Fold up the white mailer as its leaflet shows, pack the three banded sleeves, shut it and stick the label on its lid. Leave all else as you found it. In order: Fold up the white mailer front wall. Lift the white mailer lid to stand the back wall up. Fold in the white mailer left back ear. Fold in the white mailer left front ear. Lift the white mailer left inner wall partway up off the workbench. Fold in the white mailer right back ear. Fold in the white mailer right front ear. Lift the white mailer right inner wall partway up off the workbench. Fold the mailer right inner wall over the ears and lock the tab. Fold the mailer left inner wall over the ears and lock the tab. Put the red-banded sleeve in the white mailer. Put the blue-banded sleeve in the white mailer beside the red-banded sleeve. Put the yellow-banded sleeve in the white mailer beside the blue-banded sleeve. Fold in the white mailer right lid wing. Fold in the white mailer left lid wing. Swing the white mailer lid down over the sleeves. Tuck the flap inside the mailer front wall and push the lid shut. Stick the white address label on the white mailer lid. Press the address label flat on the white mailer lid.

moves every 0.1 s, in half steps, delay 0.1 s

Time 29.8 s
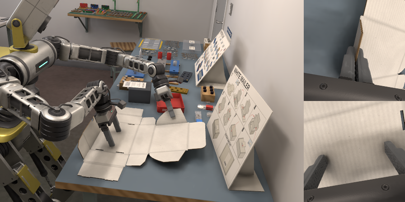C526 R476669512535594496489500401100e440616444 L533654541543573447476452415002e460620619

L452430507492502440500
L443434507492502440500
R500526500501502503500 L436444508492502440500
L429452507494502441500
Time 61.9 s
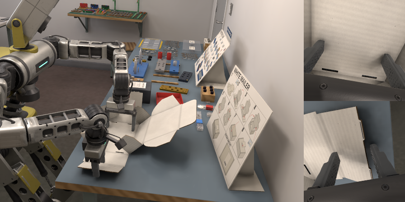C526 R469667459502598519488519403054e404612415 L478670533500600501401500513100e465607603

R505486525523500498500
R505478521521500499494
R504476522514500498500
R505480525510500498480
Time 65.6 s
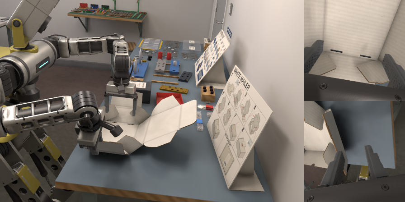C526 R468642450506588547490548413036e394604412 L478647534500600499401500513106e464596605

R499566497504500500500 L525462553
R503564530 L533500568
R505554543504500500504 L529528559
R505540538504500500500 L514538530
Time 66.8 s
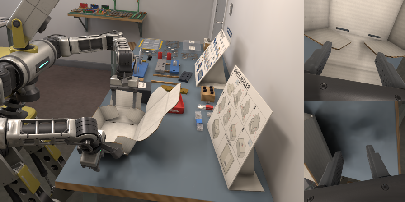C526 R469658457506586551490551415040e396606412 L480651547501600499401501512062e461598618

L498524490501500503484
L497526487
L500522487502500501486
L500524487
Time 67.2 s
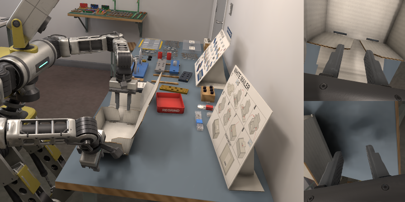C526 R469658457506586551490551415040e396607412 L479654545501600500401501512020e462600615

L501516489
L500516496
hold
hold
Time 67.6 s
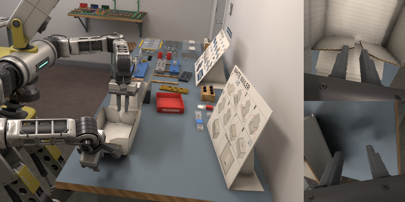C526 R469658457506586551490551415040e396606412 L479654543501600500401501512020e462600614

hold
R505492547524500496512
R508482591547500495516
R511478599549498496500
R512478589538500495515
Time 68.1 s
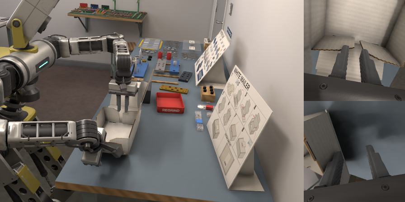C526 R470656469508573568491568428040e397609412 L479654543501600500401501512020e462600614

R510484579524500496500
R509492567512500499513
R508492555500500500500
R506494546486500502495e533484510
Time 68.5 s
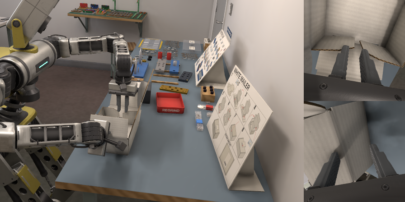C526 R471653483509562578493579439053e400610413 L479654543501600500401501512020e462600614

R505500538452498507500
R504508531421500510493
R506518519415504500500 L499512502499500502500
R507530508422504490496 L500512500
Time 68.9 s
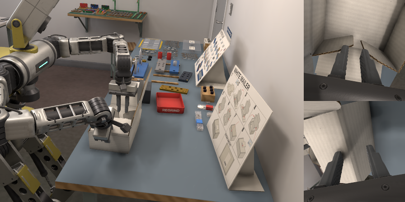C526 R472652491506583555491555417041e411604418 L479654543501600500401501512022e463600614

R509538500427508481500
R512542495430510474500
R512538490447510467500e549480545
R512538490469508464500e526494524
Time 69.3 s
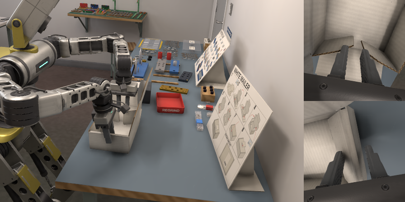C526 R474658493520598505490507401037e426596428 L480654543501600499401501512022e462600614

R511534487481506466500
R508530488487504469491
R507518490488504474500
R505510489487504480489
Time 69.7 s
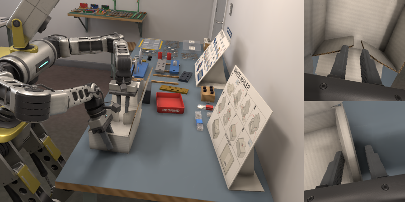C526 R476664491543589488485494401029e430596432 L480654543501600499401501512022e462600614

R504508487490504488500
R503510486495502493490
R501512485497502496490
R499514484499502497492 L499512502
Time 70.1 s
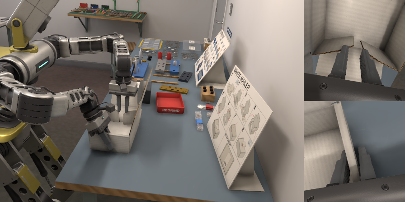C526 R476665490553583484484492402015e431598432 L479654543501600499401501512022e462600614

R500516482501502498493
R501518480501502498494
R502518483500500500494
R502520483500500500495
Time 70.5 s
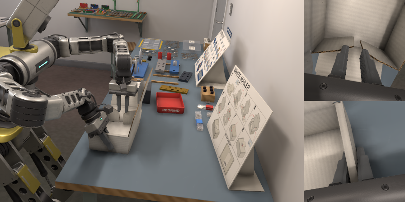C526 R476665490555583491487498401010e427599428 L479654543501600499401502512021e462600614

R503522486500500500495
R503522486502500501495
hold
hold
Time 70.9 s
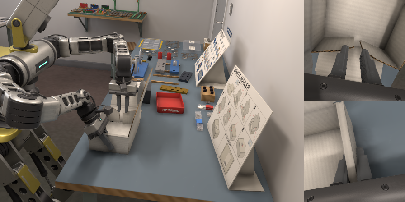C526 R476665490556583494488500401009e426599427 L479654544501600499401501512021e462600614

R502526487500500500507
R502532487
R502534487
R502534487
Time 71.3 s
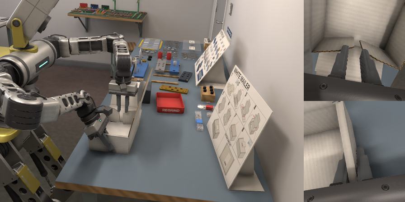C526 R476666490556583494489500401010e426600427 L479654544501600499401501512021e462600614

hold
R504532487
hold
hold
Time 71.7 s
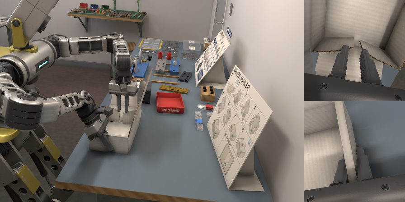C526 R476666490555583494488500401009e426600427 L479654544501600499401502512021e462600614

hold
hold
hold
R504522491499500497490 L497490501
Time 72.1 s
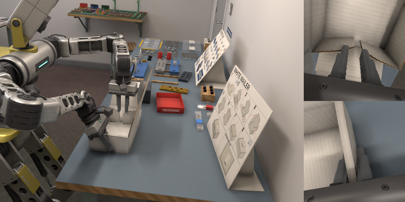C526 R476666490555583494488500401009e426600427 L479654544501600499401502512021e462600614

R503516495 L495466497503500504491
R504514497 L499438479
R504514497499502497500 L510426462500500500485e504454457
Re504502502 L533434452
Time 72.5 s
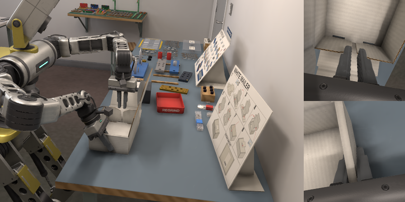C526 R476666490555583494488500401009e426600427 L479647542500600500401500512012e463597612

L557450448
L574468450
L580484455
L586508467
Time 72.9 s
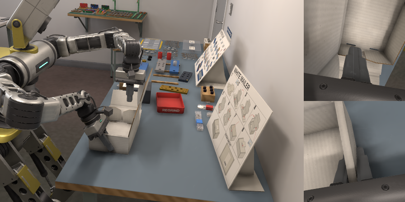C526 R476666490555583494488500401009e426599427 L489636532500600500401500512000e463591598

L587530479
L585546487
L580548491
L558534518
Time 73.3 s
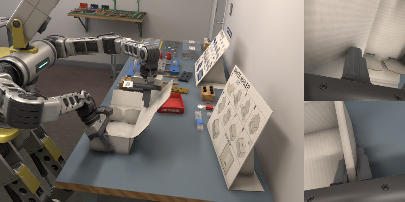C526 R476666490555583493487500401009e427599428 L508641526499600500401499513000e463596579

R502514496 L530514551e508498538
L510498579
R502514496499498497500 L496492589
L491490594
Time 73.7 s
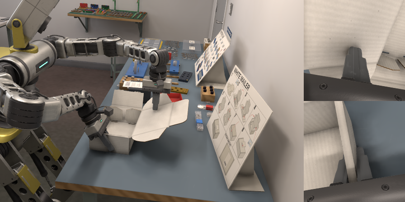C526 R476666490555584493487500401009e427599428 L513643534500600499401500513000e464595586

L491488598502498501510
L494486606500488504508
L496484612496472509505e482494594
L488486614487450516500e474500601
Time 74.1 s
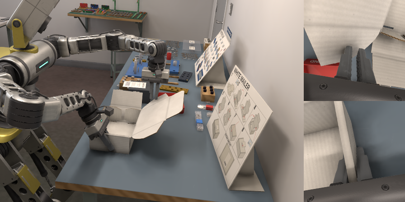C526 R476666491554584494488501401009e427599428 L511640555499600499400500510007e463595607

L477492609482428522514e466510604
L454506596479416528500e453524613
L432522582479414528521e438530619
L416534565479416528500e423536618
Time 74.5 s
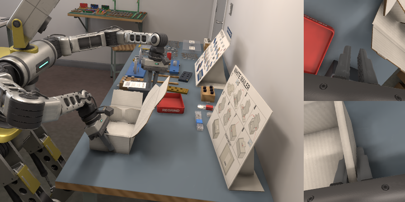C526 R476666491554584494488501401009e427599428 L506639578489598484408484464020e456596630

L411544549479416528506e410536609
L422558513479414528500e418536584
L442574473479414530507e437532554
L462566454483432525500
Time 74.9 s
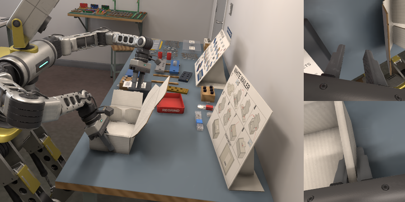C526 R476666491554584494488500401009e427599428 L488648588488591461451460422033e438604653

L479548458489454517500
L491526473494474508500
hold
hold
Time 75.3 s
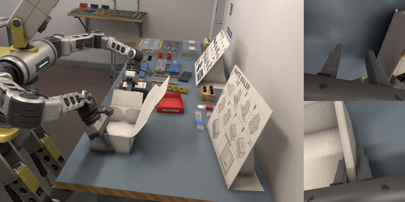C526 R476666491554584494488501401009e427599428 L483658580494586449489449415040e433608656

L503500499
hold
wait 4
L496490449476500504512
L493480403454500506517
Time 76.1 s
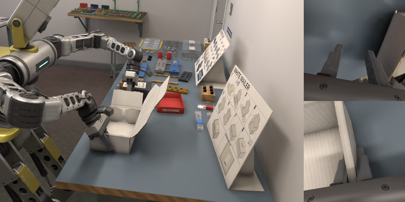C526 R476666491554584494488501401009e427599428 L483658580494586449489448415040e433608656

L491476397453500505500
L491476411462500505500
L492484422476500504500e523512480
L492492431488500501497
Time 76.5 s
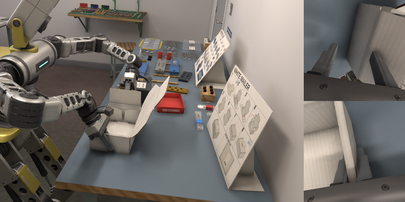C526 R476666491554584494488501401009e427599428 L481654560491566425492424435057e436613653

L495494444500500500500
L494494454514500498494
L493500461547502495500
L492510467579502490493
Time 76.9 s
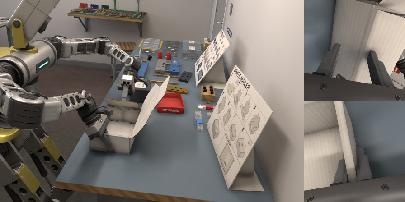C526 R476666490554584494487501401009e426599428 L480652548491565424492424436048e443612648

L502518479586496480500e572410397
L507528490575494470496e554420397
L512534499566492462500
L513538502560490456497
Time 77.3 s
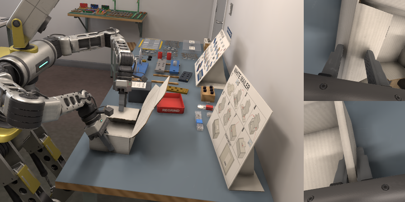C526 R476666490554584493487500401009e427599428 L479654543503595469486470406037e456596629

L513538504542490456500
L513536504521492459500
L513532506507494463500
L511528505504496466493
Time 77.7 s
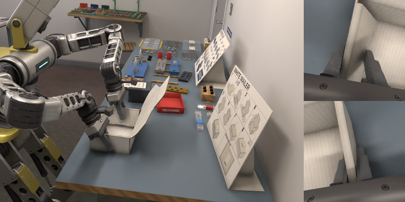C526 R476666490554584493487500401009e427599428 L481661544534594500489504401035e461589613

L509518504505496471500
L507518504508496479490e506502470
L505518507506496487490e504500479
L504522511504496493490
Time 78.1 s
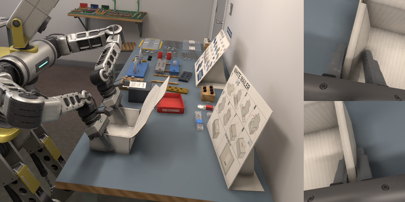C526 R476666490554584493487500401009e427599428 L483663545553585502492508401030e462589609

L503524513504496496490
L502526514504496497490
L504528515503496499490
L504528515502498501490
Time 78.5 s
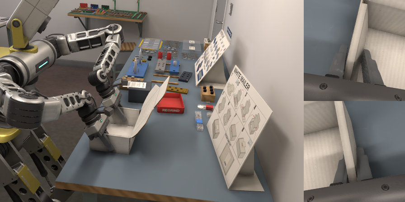C526 R476666490554584493487500401009e427599428 L483663545557582499491505401025e462589611

L504530515502498501490
L502532514503498504490
L502532514503500504490
L503534513502500505490
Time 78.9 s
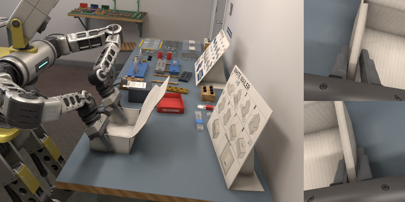C526 R476666490554584493487500401009e427599428 L483663545558581493488499401020e461590614

L502534510504500506491
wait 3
L502532510
hold
hold
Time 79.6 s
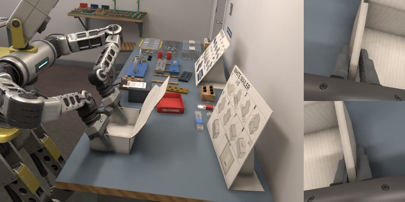C526 R476666490554584493487500401009e427599428 L483664545558581490487497401017e461591616

L502538510508498506507
L502542510
L504540511506498505507
L504538511
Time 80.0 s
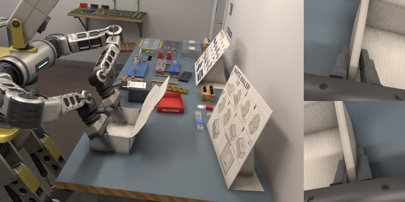C526 R476666490554584493487500401009e427599428 L483665545557582491487498401019e461591615

L504536511
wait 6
L506532510504498500504
hold
L506536510
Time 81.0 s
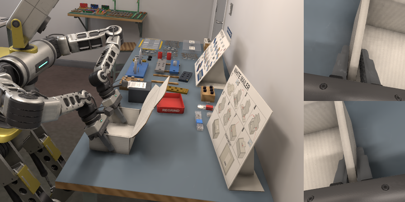C526 R476666490554584493487500401009e427599428 L483666545556582491487498401019e461592615

L506538510
L505540512
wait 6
L505524507509496500490
L506510505511496501500
L506498505512494499500e504486479
L505488507
